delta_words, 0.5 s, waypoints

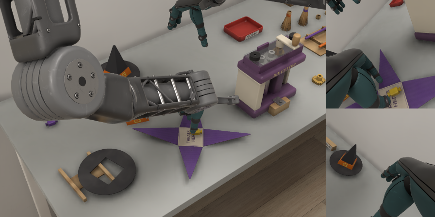R 65 656 970, -1 100 0, -71 -1 70, 96, tips 15 -12 123, 21 106 124, 4 106 125, -13 107 122. L 70 784 765, 1 100 0, 14 0 -99, 19, tips 15 -23 124, 15 -70 125, 6 -45 65, -10 -42 58. Base. Camera 826, 0 69 72, 100 0 0

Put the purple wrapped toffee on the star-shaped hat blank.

R right 0r500500500 L left 198 up 7 away 14 ccw 18 open 14t500509500i500490500m500501509r500502507 B500500500
